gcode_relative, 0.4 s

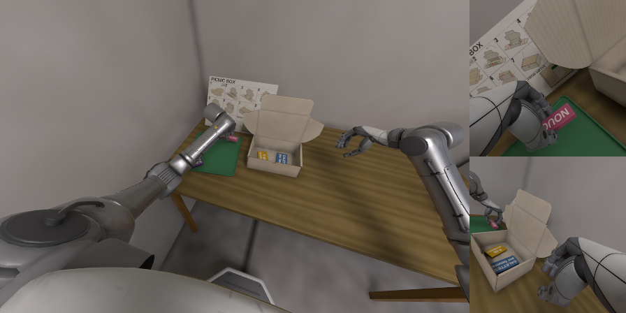R 675 -261 1002, 4 31 -95, 88 44 17, 26, tips 15 29 134, 25 71 136, 6 72 136, -11 73 131. L 776 252 864, 0 0 -100, -100 9 0, 25, tips 15 -29 134, 25 -69 135, 6 -69 135, -12 -69 131. Base. Head 17 47. Camera 132 22 1440, 65 20 -74, 29 -96 0

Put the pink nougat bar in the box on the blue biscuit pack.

T2 G91 G1 X-0.2 Y-0.5 Z1.5 A0.0 B0.0 C0.0 S9.6
T2 M100 (thumb) 0.0 0.0 1.0
